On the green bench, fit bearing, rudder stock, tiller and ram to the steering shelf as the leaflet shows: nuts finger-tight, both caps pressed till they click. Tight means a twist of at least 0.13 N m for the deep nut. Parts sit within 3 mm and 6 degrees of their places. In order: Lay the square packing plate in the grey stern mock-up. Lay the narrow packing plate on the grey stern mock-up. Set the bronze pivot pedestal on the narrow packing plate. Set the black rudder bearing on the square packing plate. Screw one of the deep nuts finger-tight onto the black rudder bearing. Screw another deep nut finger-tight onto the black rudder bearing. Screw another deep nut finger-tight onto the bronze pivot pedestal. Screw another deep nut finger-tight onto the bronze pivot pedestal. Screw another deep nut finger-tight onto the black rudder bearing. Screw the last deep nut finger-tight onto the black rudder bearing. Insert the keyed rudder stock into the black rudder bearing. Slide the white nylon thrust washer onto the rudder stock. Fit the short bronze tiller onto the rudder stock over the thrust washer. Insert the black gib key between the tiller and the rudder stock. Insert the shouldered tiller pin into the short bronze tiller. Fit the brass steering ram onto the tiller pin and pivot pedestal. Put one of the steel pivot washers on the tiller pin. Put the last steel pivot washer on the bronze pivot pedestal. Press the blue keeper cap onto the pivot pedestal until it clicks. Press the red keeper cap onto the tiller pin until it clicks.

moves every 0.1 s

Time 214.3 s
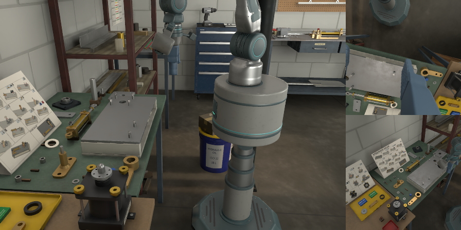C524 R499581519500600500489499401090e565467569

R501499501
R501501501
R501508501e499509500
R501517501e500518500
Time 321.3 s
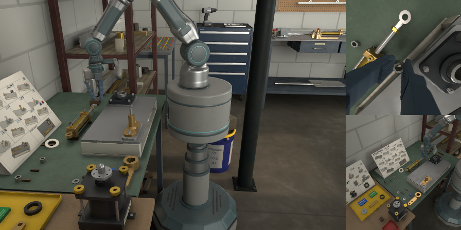C524 R410630581500600500592500539018e472495599

R503497500
hold
hold
R515499507
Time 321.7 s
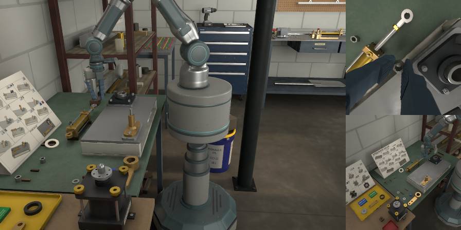C524 R410630581500600500591500543018e472495599

R528499513
R533500515500500500500
R529501514
R517501508
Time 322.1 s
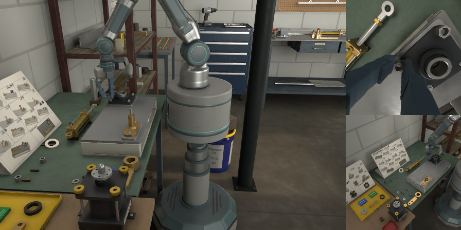C524 R422631586500600500591500542018e478491601

hold
hold
hold
R501499501
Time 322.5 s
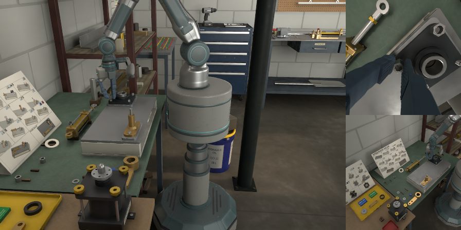C524 R423631587501600500591499542018e479490601

R501501501
R501503501
R501504501
R501504500
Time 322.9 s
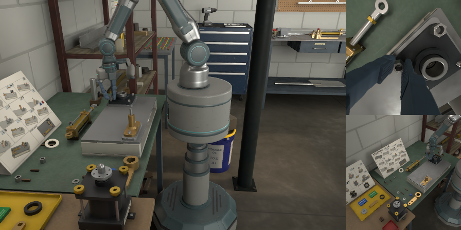C524 R423632587501600500591499542018e478491601

R501499500
hold
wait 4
R501500499500523501500
R501501497500546501500
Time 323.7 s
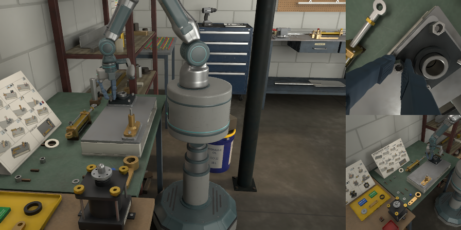C524 R424632587500600500595500530018e478491601

R500501496501555501500
R500501495500556500500
R500501495500556500500
R500501496500556501500
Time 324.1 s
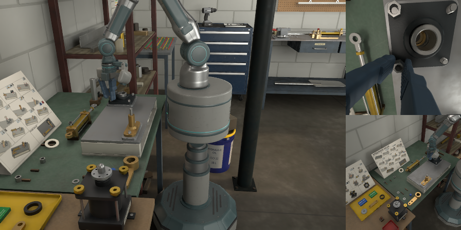C524 R423632585501600500591499459018e478491600

R500501497500556501500
R500501498501556500500
R499501500501557500500
R498501501501557501500
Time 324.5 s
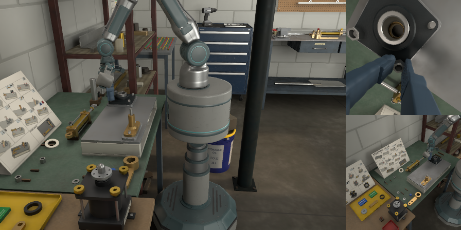C524 R422632584501600499519499402018e477492600

R498501501501556501500
R497501502501556500500
R498500502501556500500
R499500502502556500500
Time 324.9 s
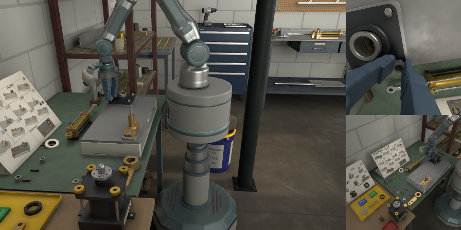C524 R420632584500600499448499415018e476492600

R500500503502556500500
R501500503502557500500
R501500503501557500500
R502499503501556499500
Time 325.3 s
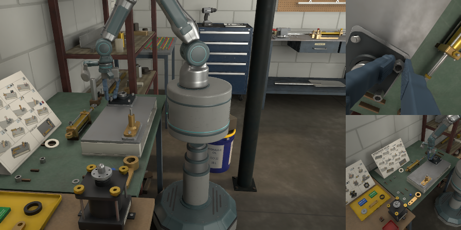C524 R419632586499600499400499493018e476492601

R503499503501556499500
R504499503501556499500
R504498502501556499500
R505496502501553499500
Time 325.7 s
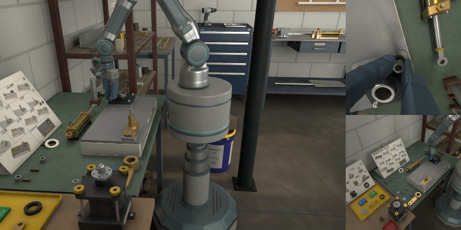C524 R420632588498600499428499569018e476492602

R504496501501533499500
R502496499501512498500
R502496499
hold
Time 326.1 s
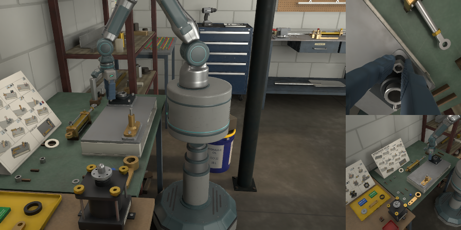C524 R420632588499600501452499587018e477492602

R501499500500500500500
hold
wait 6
R501499500500500500510
hold
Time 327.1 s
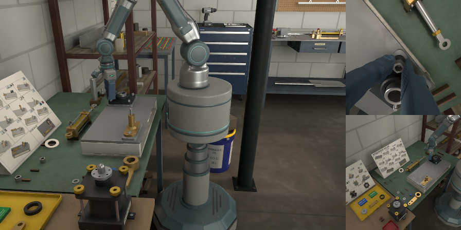C524 R420632588499600501452499587018e476492602

hold
hold
hold
R500499500499486500500
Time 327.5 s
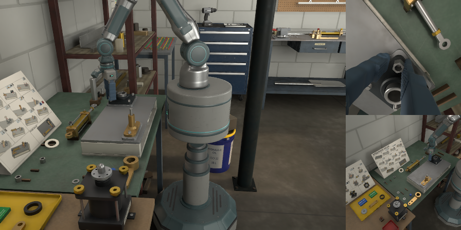C524 R420632588499600501452499588028e476492602

R497498499499465499500
R496497498499451499500
R497496496499445499500
R500495495499443500500
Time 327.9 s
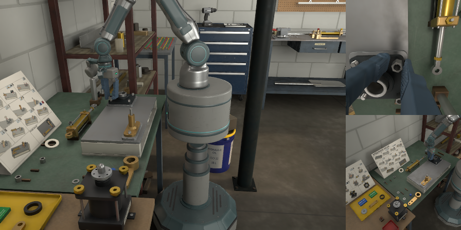C524 R418632587501600500404501529028e475492601

R500496495499442500500
R501498495499442500500
R503499494499443500500
R505499495499443500500
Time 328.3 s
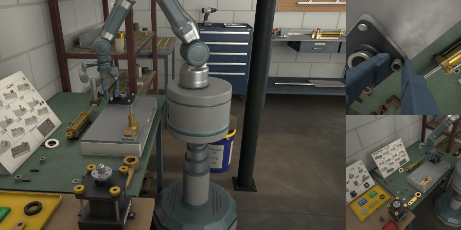C524 R419631584501600500416501445028e476492600

R505499496499443500500
R506499498499443500500
R507499499499443500500
R507498500499443500500
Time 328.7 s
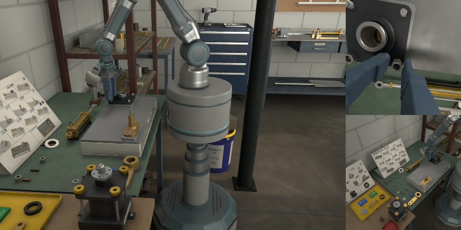C524 R421631583500600501488501401028e477492599

R507498501499442500500
R507499502500442499500
R507499504500443499500
R506499505499443500500
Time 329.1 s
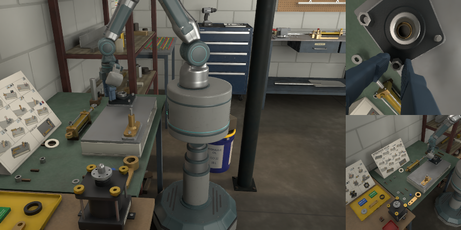C524 R424631583500600501568501427028e479491600

R505499506499443500500
R503499506500443500500
R502499507500443499500
R501499507500442499500
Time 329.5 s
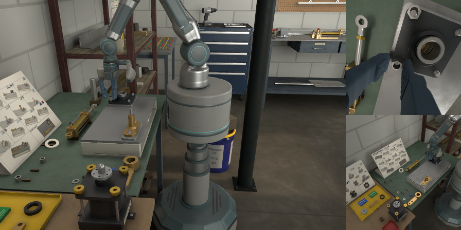C524 R425631586500600500600500505028e480490601

R500501507499442500500
R499502506499443500500
R497501504500443500500
R496500501500454500472
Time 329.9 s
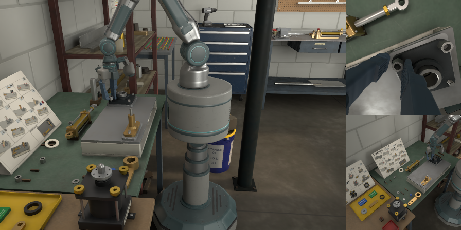C524 R423632588500600499561501579028e478491602

R498499500500476500500
R499499500
hold
hold
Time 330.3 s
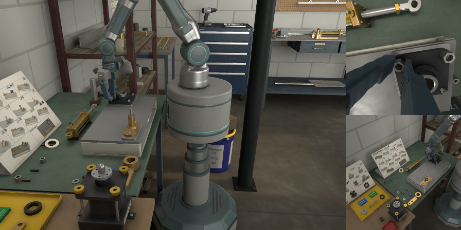C524 R423632588500600500551500586018e478491602

hold
hold
hold
R502499499500524501500
R503499498500549501500
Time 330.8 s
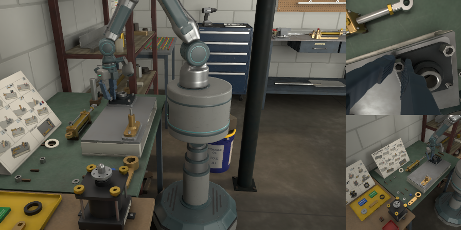C524 R423632587500600500571500570018e478491602

R503499497500558501500
R503499497500557501500
R502499497501557501500
R502499497501558501500
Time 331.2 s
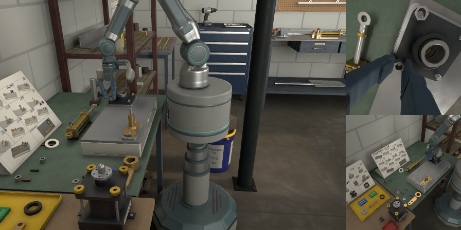C524 R424632585500600501600500490018e478491601

R501499497500558501500
R501499498500557501500
R500499498501557501500
R500499499501558501500
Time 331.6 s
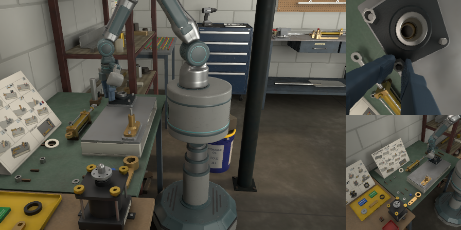C524 R422632584500600500557500418018e477491600

R499499499501558501500
R499499500501558500500
R499499501501558500500
R500499501502557500500
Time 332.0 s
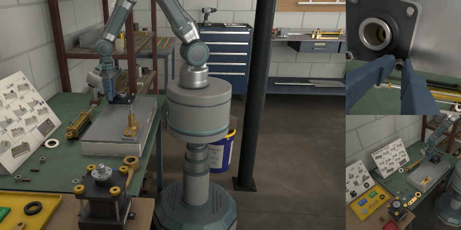C524 R420632584500600499473499404018e476492600

R500499502502557500500
R500499502502558500500
R501499503502558500500
R501499503501558499500
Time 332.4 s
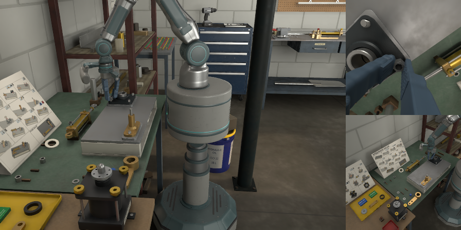C524 R419632585500600499414499449018e476492601

R502499503501558499500
R502499503501558499500
R503499503501558499500
R504499502501557499500
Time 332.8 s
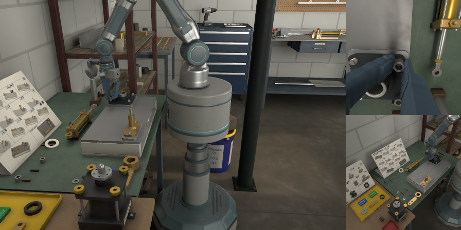C524 R419633587499600499410500544018e476492602

R504499502501557499500
R504499501501554499510
R503498501500534499500
R502498500500512498500
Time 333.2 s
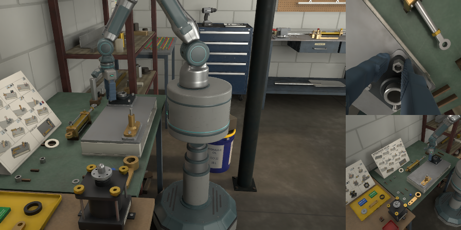C524 R420633588499600499453500588028e476492602

R502498500
hold
R502498500500499500500
hold
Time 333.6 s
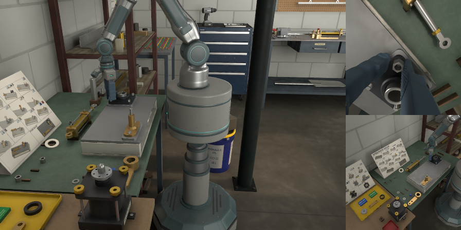C524 R420632588500600500453500588028e476492602

hold
R501499500
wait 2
R499499499499475500500
R497499498499450500500
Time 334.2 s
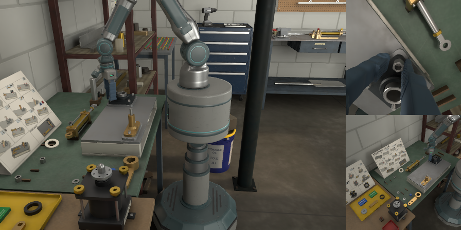C524 R420632588500600499441501580028e476492602

R496496497500442500500
R498494495500442500500
R500495494499441500500
R501498494499441500500
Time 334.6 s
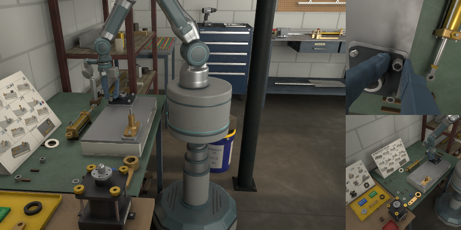C524 R419631586501600500401501516028e476492601

R502499495499441500500
R504499495499442500500
R505499496499442500500
R506499497499442500500
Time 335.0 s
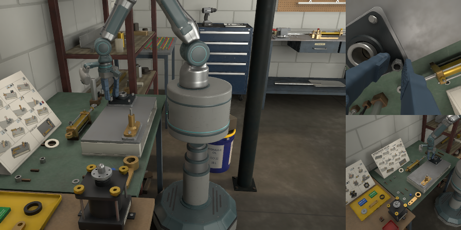C524 R420631583500600501433501425028e476492600

R507498498499441500500
R508498499499441500500
R508499501500442499500
R507499502500442499500
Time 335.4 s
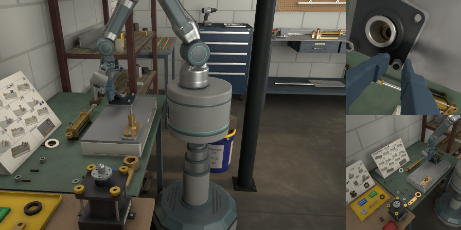C524 R422631583500600501516501401028e478491599

R506499504499442499500
R506499505499442500500
R505499506499441500500
R504498506500441500500
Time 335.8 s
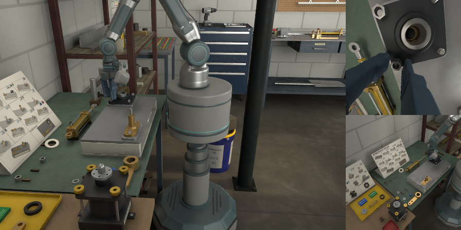C524 R424631584499600500581501441028e479490600

R503498507500442500500
R502499507500442499500
R499502507500441499500
R498504506499441500500
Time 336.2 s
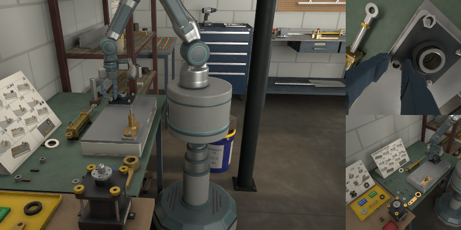C524 R425632587500600500593500536028e479490602

R497502504499442500500
R496500503500446500472
R497500502500466500500
R499500500500488500500
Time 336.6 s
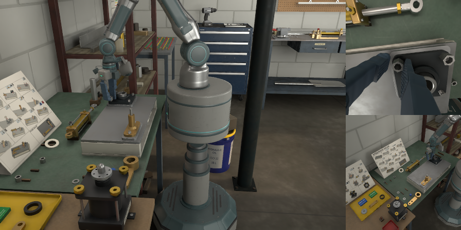C524 R423633588500600499545501589022e477491602

hold
hold
hold
hold
hold
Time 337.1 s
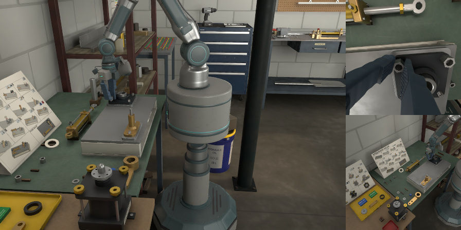C524 R423633588500600500544500590018e477491602

R503499500500525501500
R504498499500549501500
R504498498500558501500
R504498497500559501500
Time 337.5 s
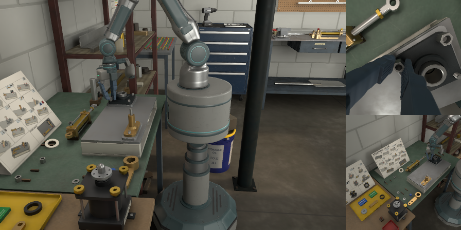C524 R423633587500600500586500551018e478491601

R503498497500559501500
R503498497501559500500
R502498497501559500500
R501498497501558501500
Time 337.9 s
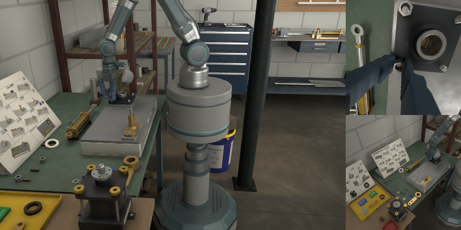C524 R423633585500600501594500465018e478491600

R500498498500558501500
R500498498501559501500
R499498499501559501500
R499498500501559501500
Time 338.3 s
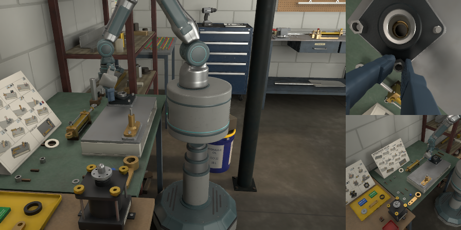C524 R422633584500600500532500405018e477492600

R499498501501559500500
R499498501501559500500
R500498502502559500500
R500498503502559500500
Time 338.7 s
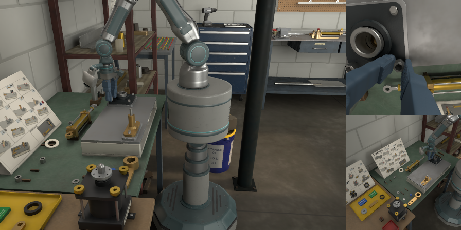C524 R420633584500600499447500415018e476492600

R501498503502559500500
R501498504502559499500
R502498504502559499500
R503498504502559499500
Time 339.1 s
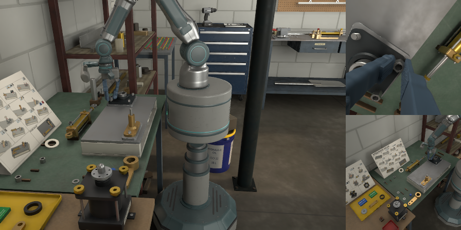C524 R419633586500600499401500488018e475492601

R504498504501559499500
R504498504501559499500
R505498503501559499500
R505498502501555498510
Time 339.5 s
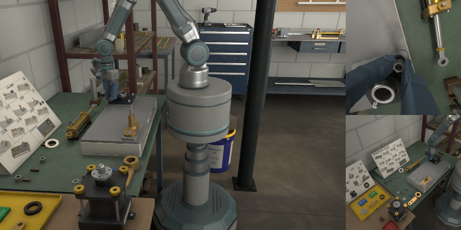C524 R420633588499600499421500562018e476492602

R504498502501534498500
R502498501500512499500
hold
hold
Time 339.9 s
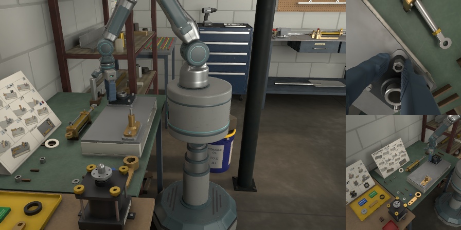C524 R420633588499600499453500588028e476492602

hold
hold
R499498500500476500500
R496497499500451500500
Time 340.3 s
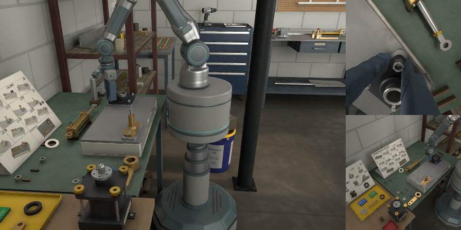C524 R420633588500600500441500581028e476492602

R496495496499442500500
R498494495499442500500
R500495495500442500500
R501497494500442500500
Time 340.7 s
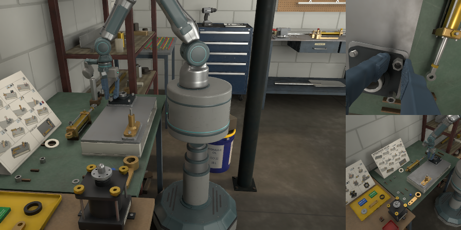C524 R419631586500600500400500506028e476492601

R502498494499443500500
R503499495499443500500
R505499496499442500500
R506499497499442500500
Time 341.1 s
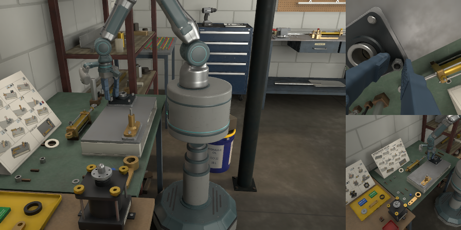C524 R420631584500600501431501427028e477492600

R507499498499443500500
R507499499499443499500
R507498501500442499500
R507498502500442500500
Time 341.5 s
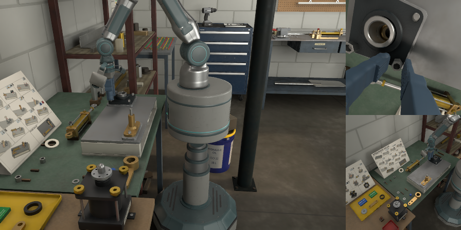C524 R422631583500600501512501401028e478491599

R507499503499443500500
R507499504499443499500
R505499506499442499500
R504499506500442500500
